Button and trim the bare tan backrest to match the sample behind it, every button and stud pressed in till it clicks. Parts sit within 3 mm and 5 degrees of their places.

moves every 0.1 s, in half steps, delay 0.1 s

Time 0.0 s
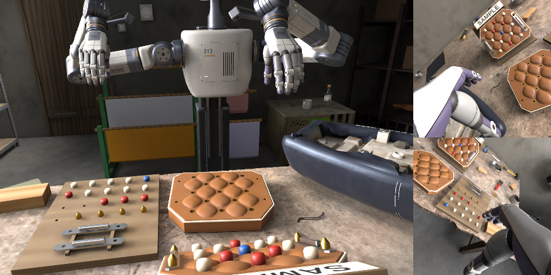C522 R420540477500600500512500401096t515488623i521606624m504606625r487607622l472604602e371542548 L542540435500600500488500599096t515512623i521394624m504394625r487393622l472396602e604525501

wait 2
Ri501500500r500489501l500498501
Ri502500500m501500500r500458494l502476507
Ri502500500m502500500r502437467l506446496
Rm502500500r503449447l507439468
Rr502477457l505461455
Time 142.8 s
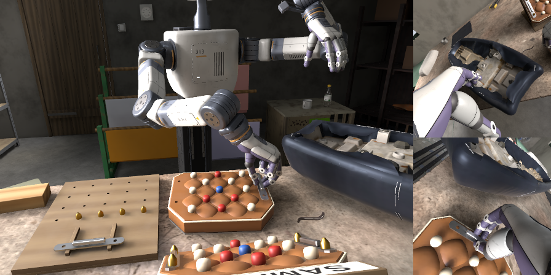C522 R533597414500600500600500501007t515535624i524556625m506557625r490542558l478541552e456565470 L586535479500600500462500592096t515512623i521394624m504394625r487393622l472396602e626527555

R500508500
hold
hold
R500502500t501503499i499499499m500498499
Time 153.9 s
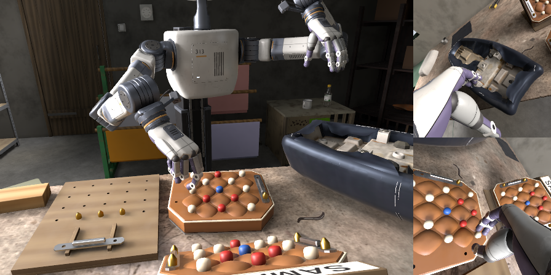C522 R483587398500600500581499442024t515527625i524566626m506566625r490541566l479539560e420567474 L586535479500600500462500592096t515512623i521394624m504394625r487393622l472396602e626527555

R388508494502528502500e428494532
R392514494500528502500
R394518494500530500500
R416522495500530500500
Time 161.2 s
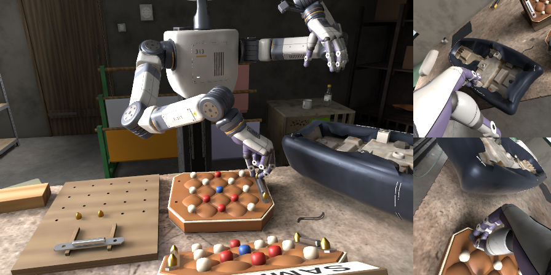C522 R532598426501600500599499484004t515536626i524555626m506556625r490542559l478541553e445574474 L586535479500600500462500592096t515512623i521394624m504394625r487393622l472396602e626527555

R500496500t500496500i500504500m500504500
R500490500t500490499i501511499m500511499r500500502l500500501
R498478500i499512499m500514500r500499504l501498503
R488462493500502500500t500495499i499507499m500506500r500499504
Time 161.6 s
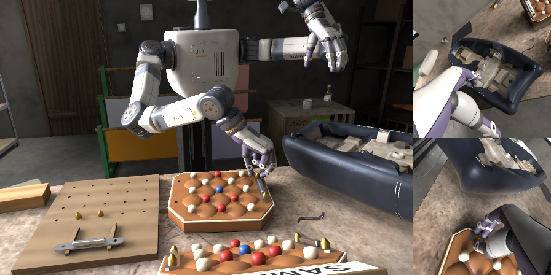C522 R532597426500600500599500484018t515530626i525562626m506564625r490542560l478541554e445574474 L586535479500600500462500592096t515512623i521394624m504394625r487393622l472396602e626527555

R473452482500506500500m500500501r500499504l500500502
R444456465500518500500i500499500m500497500r500499503l500500502e463474488
R421468450500528500500t500501500i500499500r500500502
R405484441500534500500i500499500r500500502l500500502
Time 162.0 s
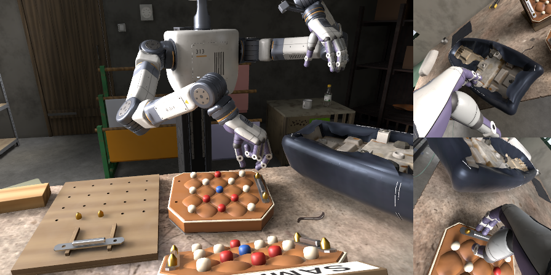C522 R525588422500600500597500476024t515527625i524567625m506567625r490540565l478540557e442570472 L586535479500600500462500592096t515512623i521394624m504394625r487393622l472396602e626527555

R403494439500536500500l500500502
R403500439500536500500
R405500439500536500500
R401500439500536502500
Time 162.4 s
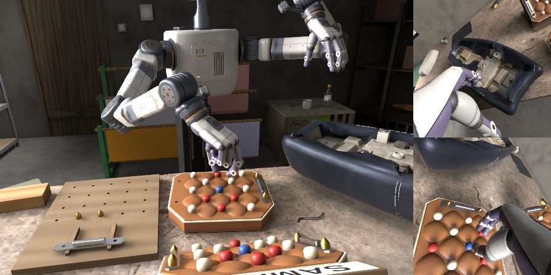C522 R506587410501600500589499454023t515528625i524566625m506566625r490541566l478539559e431569472 L586535479500600500462500592096t515512623i521394624m504394625r487393622l472396602e626527555

R401500439500536502500
R403500441500536500500
R405502441500536500500
R405500441500536500500
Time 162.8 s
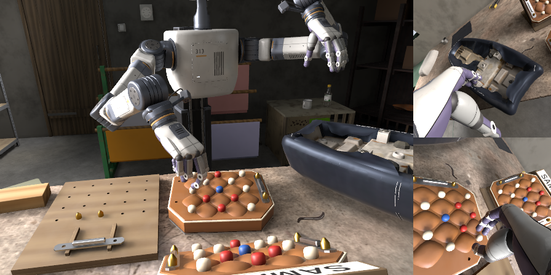C522 R486587398500600500574500433023t515528625i524566625m506566625r490541566l478539559e422567474 L586535479500600500462500592096t515512623i521394624m504394625r487393622l472396602e626527555

R403500439500536502500
R401498439498536502500
R403500439498534500500
R403502439498536500500
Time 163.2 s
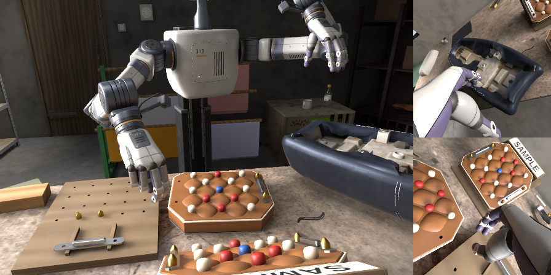C522 R467587386500600500556500417023t515528625i524566625m506566625r490541566l478539559e417564474 L586535479500600500462500592096t515512623i521394624m504394625r487393622l472396602e626527555

R405504439500536500500
R407506441500536502500
R411510443500536502500
R426512454498536502500
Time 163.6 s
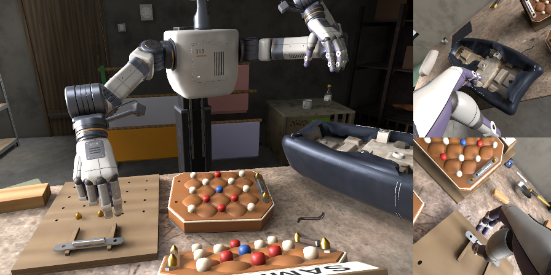C522 R448588374500600501534500406023t515528625i524566625m506566625r490541566l478539559e417560473 L586535479500600500462500592096t515512623i521394624m504394625r487393622l472396602e626527555

R446512465498534500500
R473506482498522500500
hold
hold
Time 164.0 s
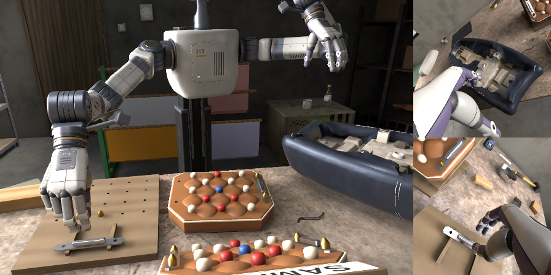C522 R439590368501600500515500401023t515528625i524566625m506566625r490541566l478539559e419557471 L586535479500600500462500592096t515512623i521394624m504394625r487393622l472396602e626527555

hold
R500526500
R500548500500502500500
R502558500
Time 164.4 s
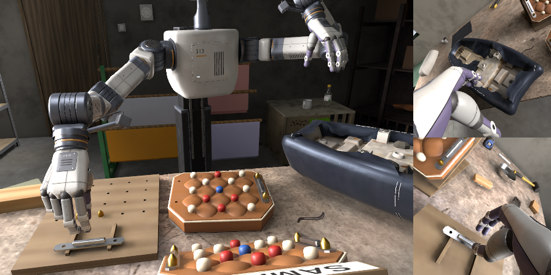C522 R439593368500600500515500401023t515528625i524566625m506566625r490541566l478539559e418557471 L586535479500600500462500592096t515512623i521394624m504394625r487393622l472396602e626527555

R502546498
R500536500
R500524502
hold
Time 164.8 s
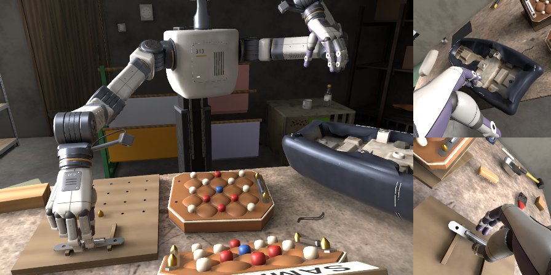C522 R439601368500600500514500401023t515528625i524566625m506566625r490541566l478539559e420561472 L586535479500600500462500592096t515512623i521394624m504394625r487393622l472396602e626527555

R500504500
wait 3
Rt500506499i500495500m500495500
hold
Rt500506500i500495500m500495500
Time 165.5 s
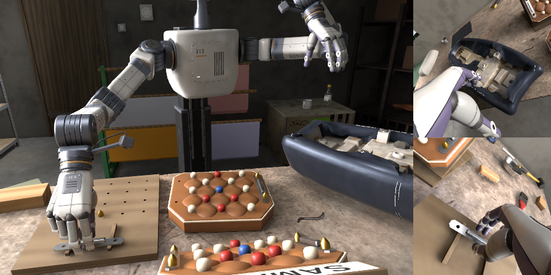C522 R439602368500600500514500401021t515529625i524565625m506565625r490541566l478539559e420562472 L586535479500600500462500592096t515512623i521394624m504394625r487393622l472396602e626527555

Ri500495500m500495500
Rt500503500i500495500m500495500
Rt500499500i500495500m500495500
R500502500i500494500m500501500
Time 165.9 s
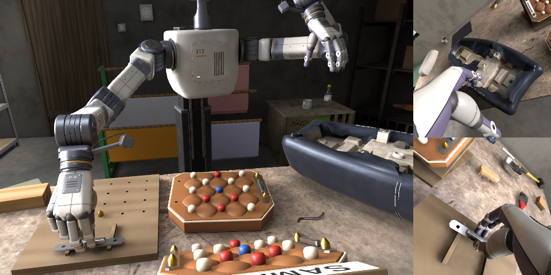C522 R439602368500600500514500401009t515534625i524558626m506559625r490541566l478539559e420562472 L586535479500600500462500592096t515512623i521394624m504394625r487393622l472396602e626527555

Ri500494500
Rt500504499i499499499m500499499
Rt501510497i499498498m500495498r500500498l501500499
R500498500t501511497r500500497l501500497
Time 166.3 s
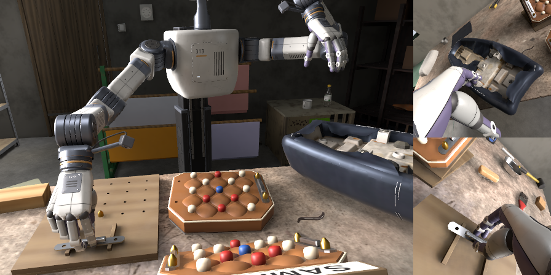C522 R439602368500600500514499401009t515532625i524554626m506559625r490541566l478539559e420561472 L586535479500600500462500592096t515512623i521394624m504394625r487393622l472396602e626527555

R500488500t501508498i499497499m500496499
R500478500i499496499r500500497l501500497
R502468500500498500500r500500497
R504460504500488500500l500500498
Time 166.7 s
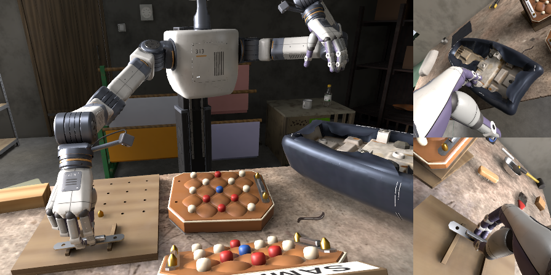C522 R439600368500600500514500401007t515535624i524556626m506557625r490540563l479539556e419561472 L586535478500600500462500592096t515512623i521394624m504394625r487393622l472396602e626527555

R509452511500474500500r500500497l500500498e484480497
R519450521500462500500
R530456534500458500500
R540468544500458500500r500501498l500501499
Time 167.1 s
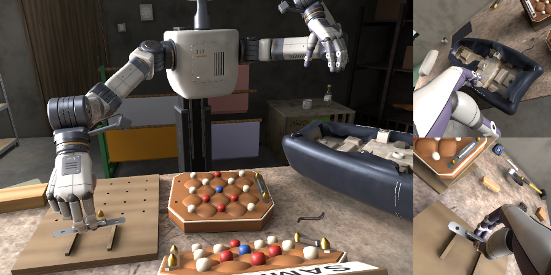C522 R441592370500600500529500404007t515535624i524555626m506557625r490540560l479539554e417558472 L586535479500600500462500592096t515512623i521394624m504394625r487393622l472396602e626527555

R545482551502458500500
R549492555502458500500
R549498555502458500500m500495498r499501499l500501499
R549502555500458500500
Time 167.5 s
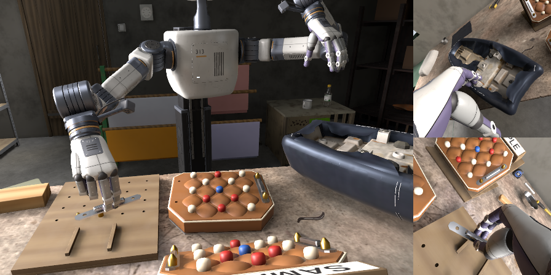C522 R449587379500600500555500416006t515535624i524555626m506557625r490541558l478540553e413560474 L586535479500600500462500592096t515512623i521394624m504394625r487393622l472396602e626527555

R549502555500458498500
R549500555502458498500
R549500555502458500500
R551502553502458500500
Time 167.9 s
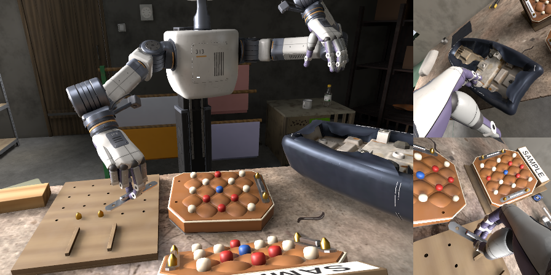C522 R459587390500600499576500436006t515534624i524555626m507557625r490542557l478541552e411563476 L586535479500600500462500592096t515512623i521394624m504394625r487393622l472396602e626527555

R551504555500458498500
R549506555502458498500
R549508555502458500500
R545512549502458500500
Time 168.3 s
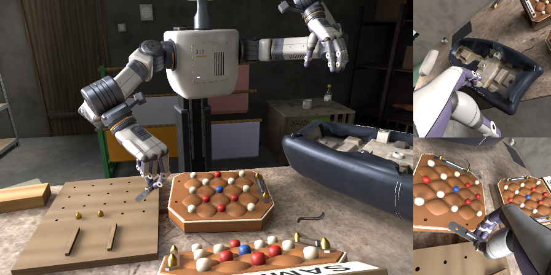C522 R469588401500600500592500460006t515534624i524555626m507557625r489542557l478541552e412566477 L586535479500600500462500592096t515512623i521394624m504394625r487393622l472396602e626527555

R542512544500458500500
R532512536500458500500
R525510527500460500500
R517506517502468500500
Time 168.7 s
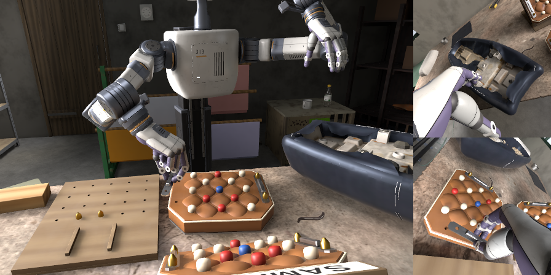C522 R477590410500600499599500488006t515534624i524555626m507557625r489542557l478541552e415568477 L586535479500600500462500592096t515512623i521394624m504394625r487393622l472396602e626527555

hold
R502500502500494500500
hold
R498500500500500498500
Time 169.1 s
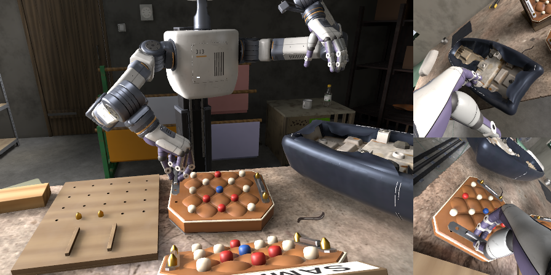C522 R479591412500600500600500503006t515534624i524555626m507557625r489542557l478541552e418567475 L586535479500600500462500592096t515512623i521394624m504394625r487393622l472396602e626527555

hold
hold
R504516502500506500500
R506530504500510502500
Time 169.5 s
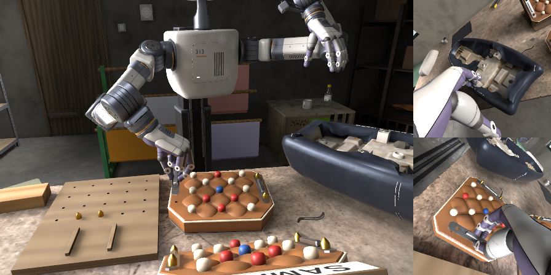C522 R479591412500600500600500503006t515534624i524555626m507557625r489542557l478541552e418567475 L586535479500600500462500592096t515512623i521394624m504394625r487393622l472396602e626527555

R504536504t502507498i500498499m499495497r500501500
R502530500500504500500
R500522500
R500516500
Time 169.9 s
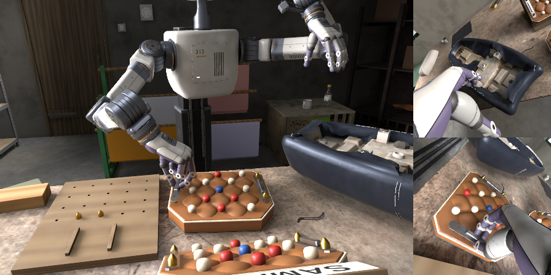C522 R480597413500600500600500498007t516534624i524556626m506556625r490542557l478541552e417570477 L586535479500600500462500592096t515512623i521394624m504394625r487393622l472396602e626527555

R500510500
hold
Rt500507498i499496499
R500502500
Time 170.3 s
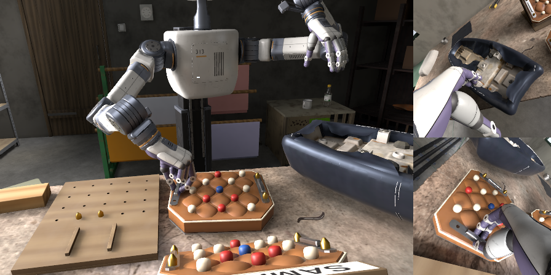C522 R480599413500600500600500498007t516534624i524556625m506556625r490543557l478541552e417571478 L586535479500600500462500592096t515512623i521394624m504394625r487393622l472396602e626527555

hold
hold
R500500500
R500496500500498500500
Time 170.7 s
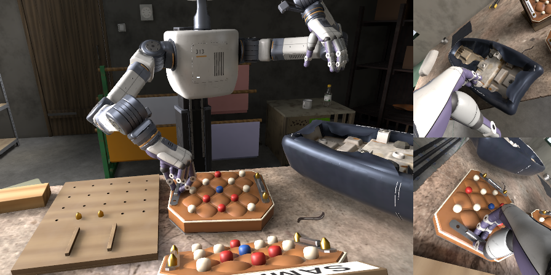C522 R480599413500600500600500498007t516534624i524556626m506556625r490543557l478541552e417571478 L586535479500600500462500592096t515512623i521394624m504394625r487393622l472396602e626527555

R500496500500492500500
R502498498500488500500
R502502498500490500500
R502504500
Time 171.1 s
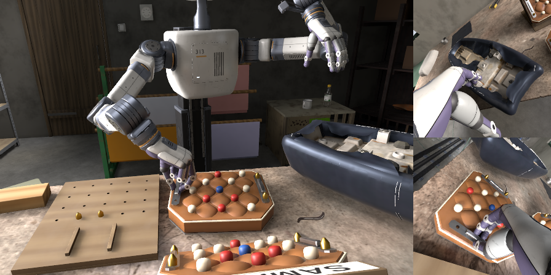C522 R480599413500600500600500503006t516534624i524556626m506555624r490543557l478541552e418571477 L586535479500600500462500592096t515512623i521394624m504394625r487393622l472396602e626527555

hold
Rt499507498i499497499m500497499
hold
hold
Rt500503499i500498499m500498499
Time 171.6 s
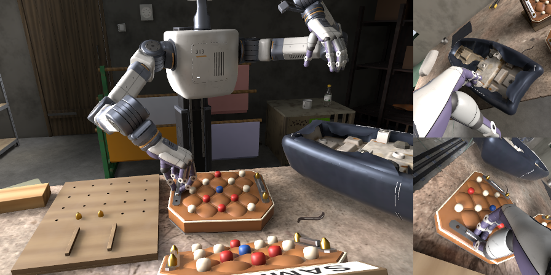C522 R480599413500600500600500504006t516534624i524556626m506555624r490543557l478541552e418570477 L586535479500600500462500592096t515512623i521394624m504394625r487393622l472396602e626527555

R498500500t501500500i501500500m499500500
R498498500t500498500i500502500m500502500
R500494500t500496500i500505500m500505500
R500488500t500493500i501511500m501509501r500500502l500500502
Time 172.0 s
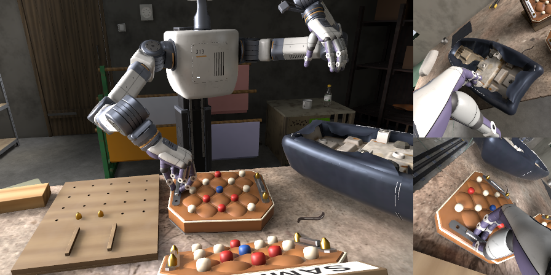C522 R480599413500600500600500504008t516533625i525556626m505556624r490543557l478541552e418570477 L586535479500600500462500592096t515512623i521394624m504394625r487393622l472396602e626527555

R500480500t500495500i500509500r500498504l501498503
R496470498500506500500t500498500i499505500m500505501r500500504l501498503
R488460493500512500500m500502500r500498506l500499502e484482497
R471458488500524500500t499501500l500500502
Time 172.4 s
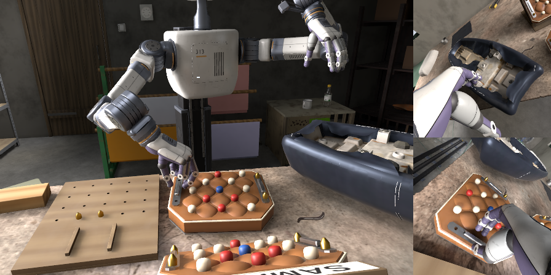C522 R480595413500600500600500503023t516527625i524566626m506565625r490541561l479540555e418569476 L586535479500600500462500592096t515512623i521394624m504394625r487393622l472396602e626527555

R451462481500534500500
R435474474500540500500r500500502l501500502
R427484472500542500500
R426494470500542500500l500500502
